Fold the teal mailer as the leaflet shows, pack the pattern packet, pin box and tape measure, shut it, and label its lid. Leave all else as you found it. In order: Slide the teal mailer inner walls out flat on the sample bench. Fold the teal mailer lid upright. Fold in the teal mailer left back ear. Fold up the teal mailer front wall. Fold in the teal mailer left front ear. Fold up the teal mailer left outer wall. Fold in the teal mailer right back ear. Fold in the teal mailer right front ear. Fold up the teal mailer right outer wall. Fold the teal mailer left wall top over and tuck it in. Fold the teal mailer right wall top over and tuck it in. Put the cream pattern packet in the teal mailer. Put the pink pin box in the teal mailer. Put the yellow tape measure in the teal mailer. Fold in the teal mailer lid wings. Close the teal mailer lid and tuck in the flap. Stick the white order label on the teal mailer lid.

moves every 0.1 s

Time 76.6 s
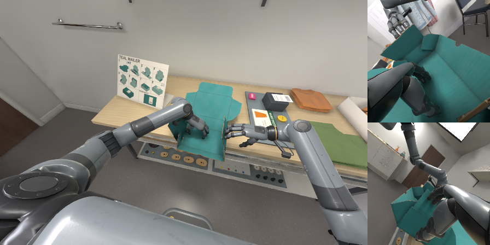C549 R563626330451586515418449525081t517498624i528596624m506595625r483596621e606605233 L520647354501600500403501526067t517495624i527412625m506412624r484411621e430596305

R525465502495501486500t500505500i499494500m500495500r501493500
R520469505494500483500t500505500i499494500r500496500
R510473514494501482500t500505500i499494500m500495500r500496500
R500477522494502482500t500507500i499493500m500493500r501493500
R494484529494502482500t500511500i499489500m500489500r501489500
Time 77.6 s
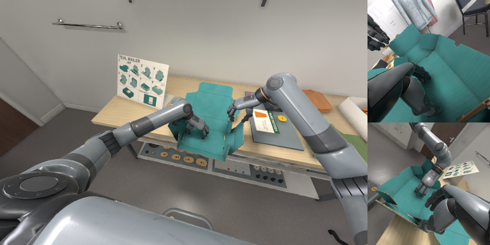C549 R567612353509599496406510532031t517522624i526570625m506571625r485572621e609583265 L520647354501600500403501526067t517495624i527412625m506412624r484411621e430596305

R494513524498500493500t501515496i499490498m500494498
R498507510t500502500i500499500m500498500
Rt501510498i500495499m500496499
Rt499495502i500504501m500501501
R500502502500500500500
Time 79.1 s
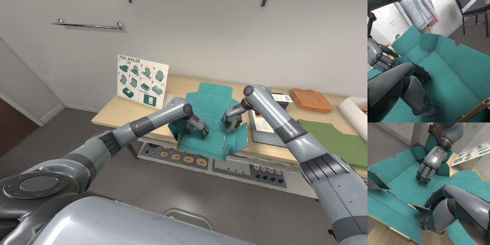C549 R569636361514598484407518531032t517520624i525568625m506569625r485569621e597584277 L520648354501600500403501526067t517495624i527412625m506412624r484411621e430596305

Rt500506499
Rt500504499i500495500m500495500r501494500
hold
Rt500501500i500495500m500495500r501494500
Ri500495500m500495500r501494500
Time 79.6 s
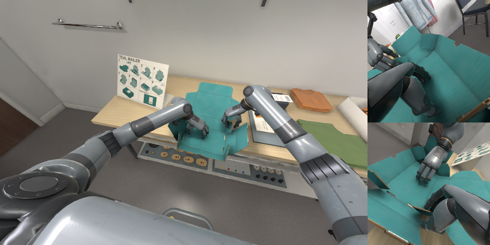C549 R568636360514598485406518531023t517524623i525563625m506563625r486563621e596584277 L520647354501600500403501526067t517495624i527412625m506412624r484411621e430596305

Rt500499500i500495500m500495500r501494500
Ri500495500m500495500r501494499
Ri499495500m500495500r501493499
Ri499495500m500495500r501494500
Ri499494500m500494500r500499500
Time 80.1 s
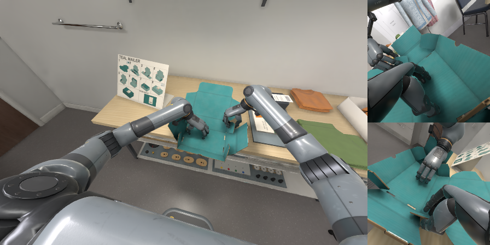C549 R568636361513598485406517531016t517522623i524555625m506555625r487556622e597584277 L520647354501600500403501526067t517495624i527412625m506411624r484411621e430596305

Rt500502500i500498500m500499500r500498499
Rt501518496i499492496m500497497r500495498
Rt503533489i499485491m500493495r500494497
Rt505541482i498480489m500490494r501492497
Rt504532485i499484491m500487493r501490496
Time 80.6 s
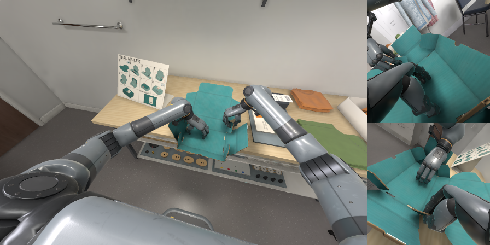C549 R568636361513598485406517530000t517535621i524548622m506554624r487556622e597584277 L520647354501600500403501526067t517495624i527412625m506411624r484411621e431596305

Rt505531485i499482491m500485493
Rt505531485i498480490m500484492
R504503502499501499500
R505503501
hold
hold
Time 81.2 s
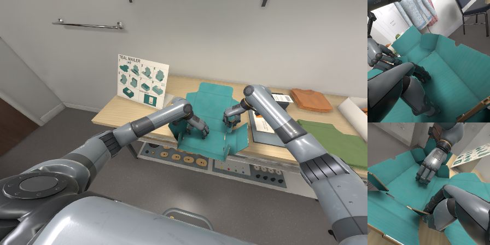C549 R567635360512598485406516530000t517535621i524548623m506553624r487555621e597584277 L520647354501600501403500526067t516495624i527412625m506411624r484411621e431596305

R504504498501501498500
R501504491504501497500
R499505485506501496500
R497507483507501496500
R495509483506501496500
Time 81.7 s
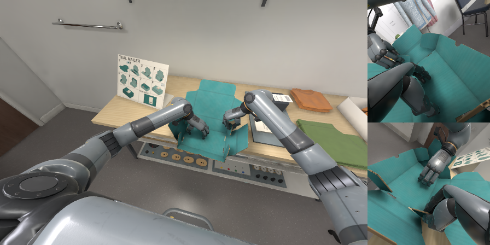C549 R566635356515599495407516532000t517534622i524548623m506551623r487552620e602589269 L520648354501600501404500527067t515494624i527411625m506411624r484411621e430596305

R495511483505500497500
R496513485505500497500t505533484i498480488m500488494r500497499
R497514487504501498500e509506482
R498515489503501498500
R499515490502501498500
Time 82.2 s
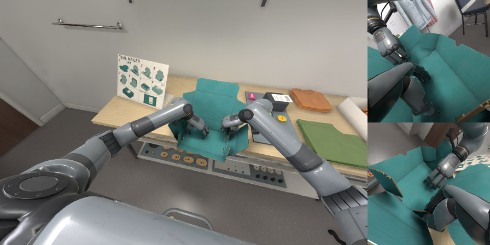C549 R563638350519598507407516534000t517534622i524547623m506549622r487551619e607592259 L520647354501600501404500527067t515494624i527411625m506411624r484411621e431596305

R500513492501501499500
Rt505533483m500491495r500499500
R502508499
hold
hold
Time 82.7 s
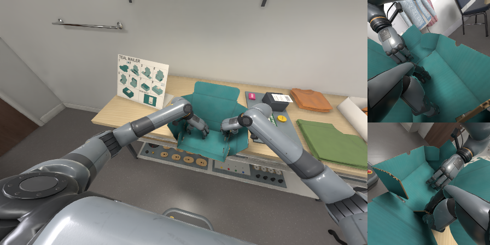C549 R562640347521597511407516534000t517534622i524547623m506549622r487551619e608594256 L520647354501600501404500527067t515494624i527411625m506411624r484411621e431596305

hold
R503508501
R503510501
R503511501
R504512501
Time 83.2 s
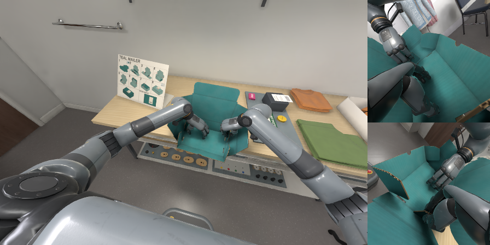C549 R562640347521597511407516534000t517534622i524547623m506549622r487551619e608594256 L520647354501600501404500526067t515494624i527411625m506411624r484411621e431596305

R504511502i498479487m500491496r500499500
hold
hold
R505511503 L497502501
R505512503 L497488500
Rt505534483i499482490m500492497r500497499 L497466499501501499500t501501500
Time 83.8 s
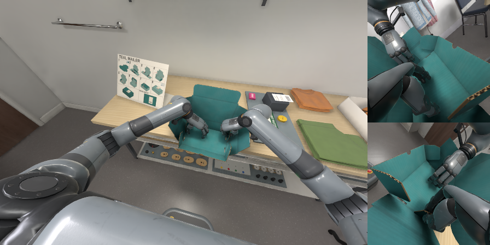C549 R562641347521597510408516535000t517534622i524547623m506549621r487550620e608594255 L519643352500600500404500526066t516494624i527411625m506411624r484411621e429596304

L495450496502502497500t501502500m500499501
R502508499 L490448494502500497500
L492468497t500501500
R502510500
R502511500 L501501502499500500500
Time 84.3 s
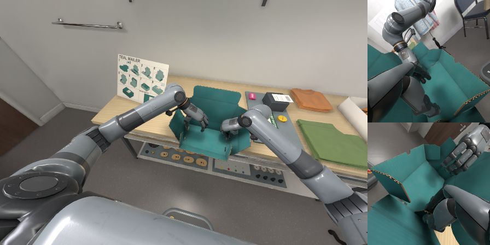C549 R563642347521597510408516535000t517534622i524547623m506549622r487550620e608594255 L516626351503600503404502527068t517496624i527411625m506410625r484411621e423591305

L501502501
R502512499
hold
L501501502
L495491502499499499500
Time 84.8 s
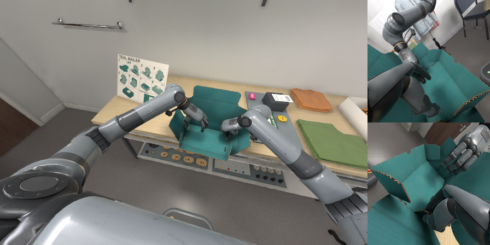C549 R563642348521597511408516535000t517534622i524547623m506549622r487550620e608594255 L515626351504600502404503527068t517496624i527411625m506410625r484411621e422592305

L486478502498497497500
L480471501498496496500
L478469502498496496500t500501500i500499500r500499500
L472471503497494495500
L464473505496491493500t500502500i500498500m500498500r500498500
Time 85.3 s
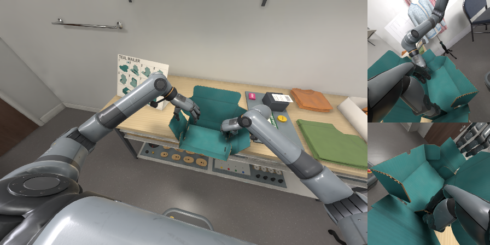C549 R563642348521597511408516535000t517534622i524547623m506549622r487550620e608594255 L504611351511599500402511519069t517496624i527411625m506410625r484410621e412588301

L456481506497489491500t500505500i500495500m500496500r500496500
L452490508498488489500t500502500i500498500m500498500r500498500
L450498508497488488500t500506500i501494500m500494500r499494500
L450504509497487488500t500502500i500498500m500497500r500498500
L453512509495488488500t500506500i501494500m500494500r499494500
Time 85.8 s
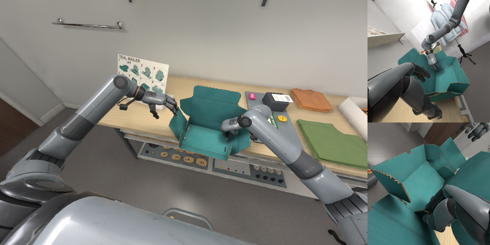C549 R563642348521597511408516535000t517534622i524547623m506549622r487550620e608594255 L476606354534594501406534494081t517502624i528405625m506404625r483404621e396589283

L457519507493489488500t500503500i500498500m500498500r500497500
L461527506490491489500t500504500i500496500m500496500r500495500
L464533505487492489500
L472537504488494490500t500502500i500498500m500497500
L481540503491495493500
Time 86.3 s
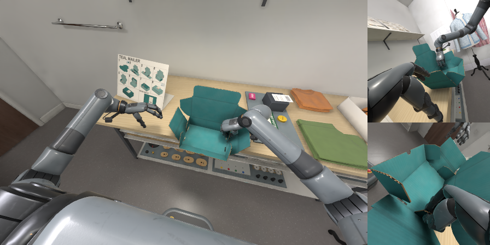C549 R563642348521597511408516535000t516534622i524547623m506549622r487550620e608594255 L458621355554584491418550472092t516507624i529399625m506399625r483399621e395596270

L493540500494496496500
L505537497497496498500t500501500i500499500m500499500r500499500
L515526493499493499500
L520512488500488498500r500499500
L524501484500484496500m500499499r500499500e496506461
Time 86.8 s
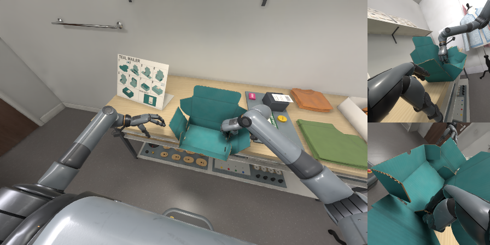C549 R563642348521597510408516535000t516534622i524547623m506549622r487550620e608594255 L463634351559580497426553458094t516508623i529398625m506398625r482398621e398603261

L525495482500482495500t501501500i500499500r500499500
L526494481500481496500r500499500
L526494481500481496500t501500500i500501500r500501500
L527500481500481496500t500499500i500501500m500501500r500501500
L527507480500481497500
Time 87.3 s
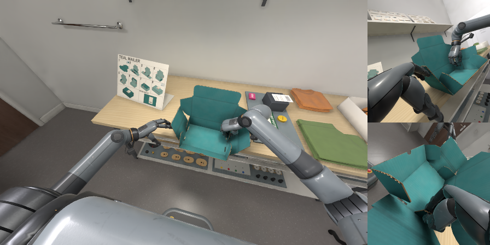C549 R563642348521597510408516535000t516534622i524547623m506549622r487550620e608594255 L475632342562577516446557438094t517508623i529399625m506398624r482398621e397604240

L521506485500487499500e500496477
L511502493i500499500e484483502
L504502500500500500500e474474518
R500512500 L501503502e474473522
Le479476520
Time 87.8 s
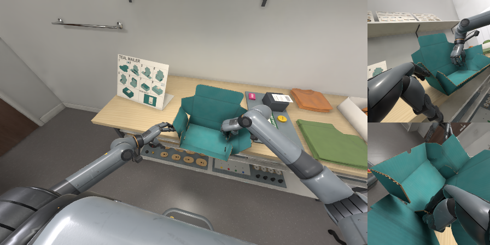C549 R563642348521597510408516535000t516534622i524547623m506548622r487549619e608594255 L480634338561576524455557432093t517508623i528399625m506398624r482398621e390595239

Li500498499e485480517
L502501502e489484514
Le493489511
R501512499 Le495493508
hold
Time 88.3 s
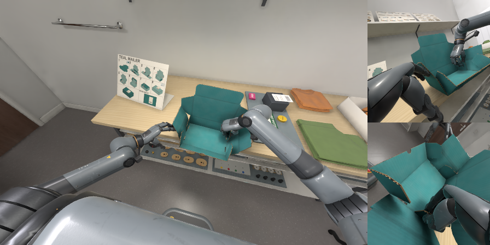C549 R563642348521597511408516535000t516534622i524547623m506548622r487549619e608594255 L480633338561576524455557432093t517508623i529399625m506398624r482398621e385588245

Le498496504
L502501502
hold
Li500498500
hold
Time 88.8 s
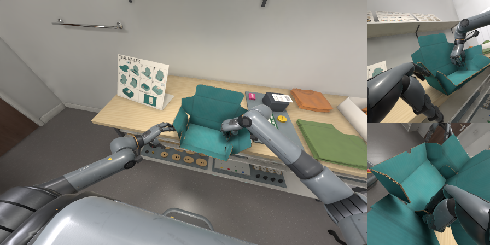C549 R563642348521597511408516535000t516534622i524547623m506548622r487549619e608594255 L480634338561576524455558432093t517508623i529398625m506398624r482398621e385588246

hold
hold
Le502503500
L501501501e504505501
Li500499499e503506501
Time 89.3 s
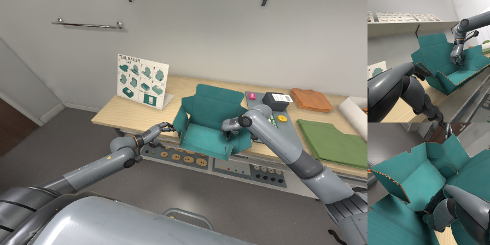C549 R563641348521597511408516535000t516534622i524547623m506548622r487549619e608594255 L480633338561576524455558432093t517508623i529398625m506398624r482398621e385588245

Le498495505
Le499496506
L502502501e508513497
Le511518493
L505505497499501500500t500499500i500499499r500501500
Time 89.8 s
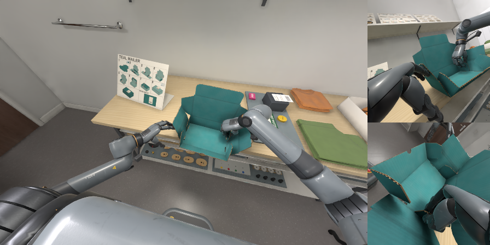C549 R563642348521597510408516535000t516534622i524547623m506548622r487549619e608594255 L479632340561575526456559432093t517508623i529399624m506399624r482398621e386590245

L513512489498495501500i500500499
L520511486499486500500i500500501
L521506489500482500500
L518503493500481500500e538529463
L516503496499481501500e543526465
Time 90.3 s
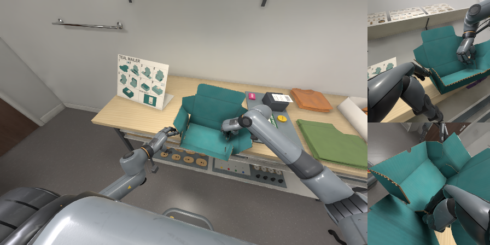C549 R563642348521597511408516535000t516534622i523547623m506548622r487549619e608594255 L487637334552576540476557421092t517507623i529399625m506399624r483399621e401604229

L515503497499481501500i500500499e552524463
L515502498500481501500i500500499e560520463
L515500501502482501500i500499498e563515467
L516495509506487501500i500496497e561512479
L516490519511492501500i500497497e559509490
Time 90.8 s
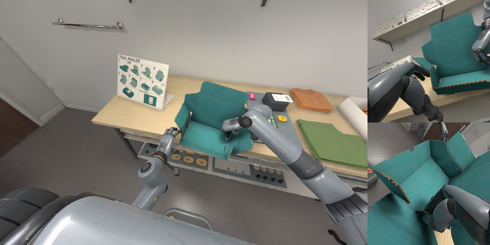C549 R564642348521597511408516535000t516533622i523547623m506548622r487549619e608594255 L493636334538574555500560420091t517507623i528400625m506399624r483399621e432614211

R499512500 L518490525510496502500e538511508
L521492528508500502500e507515529
R498513499t505536482r500499500 L521495527504505501500i500502501e482516542
L520501524499511501500i500504501e466513549
L516505515497512501500i499505502e468507539
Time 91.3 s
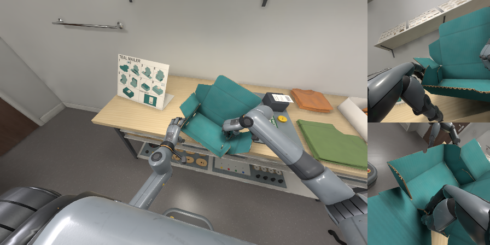C549 R565642348520597511408515536000t519531622i523547623m506545621r487547619e609594254 L500630348540567562500568427095t517507623i529392621m506399624r483399621e437620224

R497513498m500496497r500498500 Li499509503e479502523
L511505501i499512504
R497514497 Li499514505
Rr500498499 L511505500i498515505
L508509495499501501500i498515505e498499497
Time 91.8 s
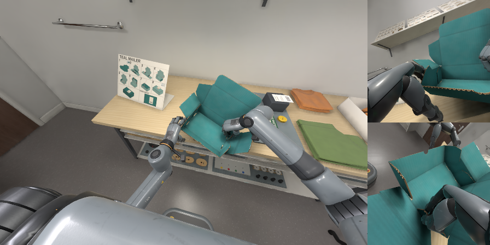C549 R565642348520597511408515536000t519531622i523547623m506544620r488545618e609594254 L501631349542567562501568426094t517507623i529394623m506399624r483399621e435621227

L503514488498497498500i498516504e510496482
L501517483496494496500i498515504e508494478
L499518482496493495500i499513503e492494485
L498518482496494495500e480494493
L499517483496494495500e478494497
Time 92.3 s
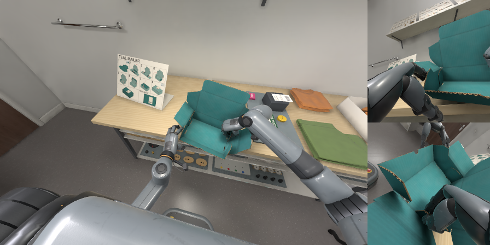C549 R564642348521597510408516535000t517532622i523545622m506545620r488544618e608594255 L498638340540565564520562424088t517507623i528406627m506399624r483399621e435618218

L500516483497494495500i500504500e485494496
R498513498 L499516483497494495500i500502499e492494492
L498515484496494495500i500500499
R499513499 L498513486497493495500i500498499
L499509490498495496500i500498500
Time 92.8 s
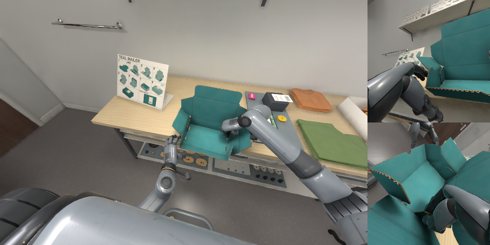C549 R563643348522597510408517535000t516532622i523545622m506546620r487546619e608594256 L497645331539564566536555425090t517507623i528403625m506399624r483399621e431615214

Li500498500
L500503501
Li500499500
R500513498
L501501502
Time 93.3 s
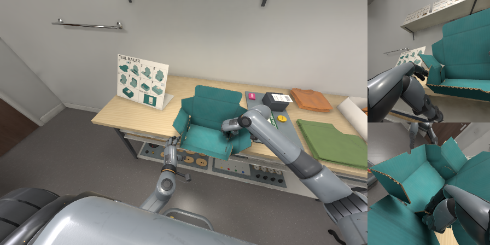C549 R563643348522597510408517535000t516532622i523545622m506546620r487546619e608594256 L496645330539564566537555425091t517507623i528400625m506399624r483399621e430615214

hold
hold
R500511500495501498500 L501499502498500503500t500501500i500498500r500499500e505500497
R500509502492501495500 L501497503496501506500t500502500m500499500r500498500e509500495
R500508503490501493500 L501496504495501507500t500502500i500497499m500498500r500498500e510500495
R500507503490501493500 L501496504495501506500i500498499e510500496
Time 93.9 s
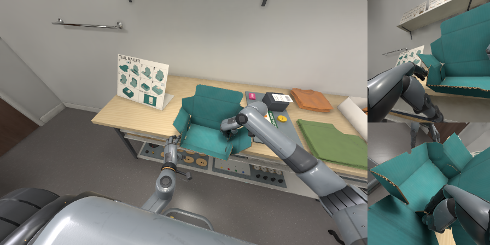C549 R563643348528596502409526534000t517532622i523545622m506546620r488545618e606592260 L496644330535570563533553422095t517509623i529399625m506398624r482398621e433615212

R500505503490501493500 L501496503496501506500t500501500i500496499m500498501r500498500e508501498
R501503503491501493500i499483490r500500501 L501495503496502507500t500502499i501493497m500498500r500498500e506501500
R501503502494501495500 L501495503496502506500i501492497m500498500r500497500e504502502
R501504500 L501494504496502505500i501493498e499502506
Ri499482489r500499499 L499490504496505503500r500499500e488502511
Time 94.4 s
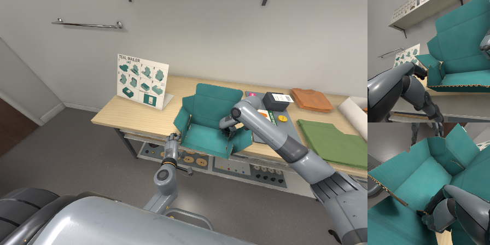C549 R563642349535593493412535532000t518532622i523546623m506547621r488546619e603590266 L496642331530577556526550418096t517511622i529397625m506395625r482395621e436615212

L497486505496508500500i501494498e481502513
L496485506497510498500
L497483507498509498500
L499488504499506499500i500497499
hold
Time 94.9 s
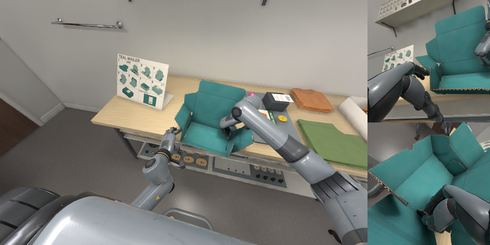C549 R564641349534594493412535532000t517532622i523547622m506548621r488545619e603590266 L495635333538580547515545412096t517511622i529395624m506395625r482394621e425616219

hold
Rt503536483m500493497
L500499502t500501500i500495498m500499500r500499500
L494499506
L488499510500501500500t500502500i501494498m500498500r500499500
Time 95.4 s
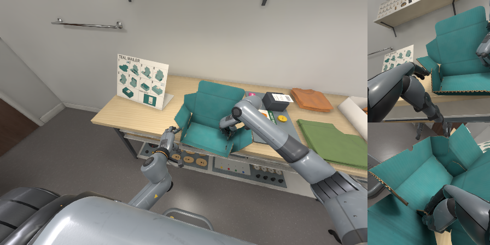C549 R563642349534594493412534533000t517532622i523547622m506547621r488545619e603590266 L493635334538580546514544411096t517512622i529395624m506394625r482393621e424616220

L486499513500502500500t500502499i501494497r500499500
L485499513500502500500t500501500
L485499513499501500500t500502499i501494498m500498499r500498499
L486499512t500502499
Rr500500501 L491500508
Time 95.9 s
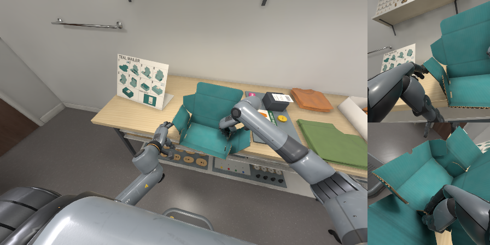C549 R563642349535594493412535532000t517532622i523546622m506547621r488545619e603590266 L485634341540580544512543411096t517514621i530387620m506391624r482391620e417615226

Li500503502
Li500505502
R501504499497500498500r500498499
hold
hold
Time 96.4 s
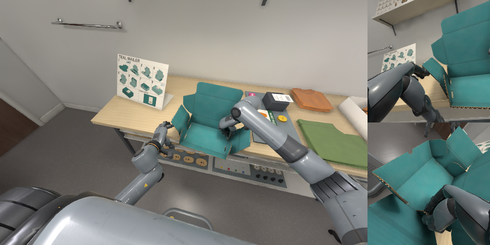C549 R563642349535593492412535532000t517532622i523547622m506547621r488545619e602590266 L485634341540580544512543411096t517515621i529396624m506391624r482391620e416614226

hold
hold
L499500500
hold
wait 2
R501504499495500499500 L503500500501500500500
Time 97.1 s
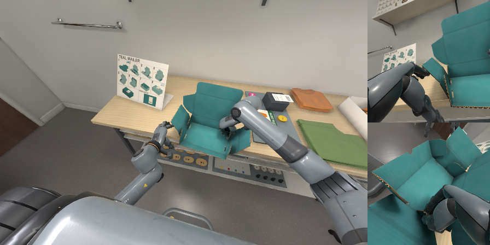C549 R563642349535593492412535532000t517532622i523547622m506547621r488545619e602590266 L484634341540580544512543411096t517515621i529396624m506391624r482391620e416614226

R501504500493500500500 L506500499502499500500
R501504500492500500500 L509500499
R501504499492500500500 L511499499501501501500
R501504499493500500500 L513500499500504501500
Rt502536483m500492496r500499500 L515501499500505500500i501495498
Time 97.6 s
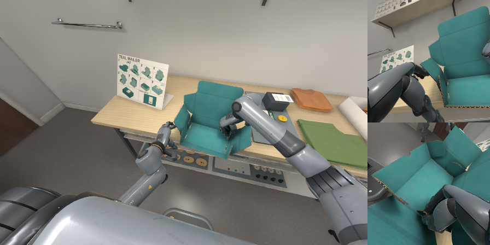C549 R564641349532594485411535529000t518532622i523547622m506547621r488545619e600589270 L489634341540580545511545411096t517515621i529396624m506391624r482391620e419616225

L517500498500506500500i501494497e494500512
L517499498499507500500i501494497
L512500499i501495497
Li501495496
hold
